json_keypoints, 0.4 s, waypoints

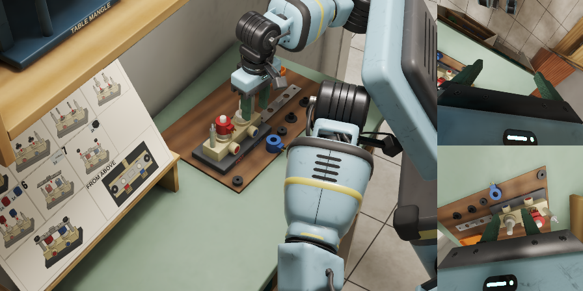R 527 -212 140, 0 1 -100, 50 87 1, 45. L 331 155 301, 0 0 -100, 0 100 0, 110. Base. Camera 320 846 1110, 19 -68 -71, -97 -26 -1
{"right": {"points": [527.6, -212.4, 260.3, 511.1, -239.8, 140.2, 543.7, -183.3, 140.5]}, "left": {"points": [330.7, 155.2, 420.7, 330.8, 220.2, 300.7, 330.8, 90.2, 300.6]}, "base": [0.0, 0.0, 0.000]}

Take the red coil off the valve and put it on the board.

{"right": {"points": [586.2, -188.2, 267.8, 562.3, -210.7, 147.9, 609.3, -165.4, 147.8]}, "left": {"points": [331.0, 155.4, 420.6, 331.0, 220.4, 300.5, 330.9, 90.4, 300.6]}, "base": [-0.1, -0.2, 0.000]}
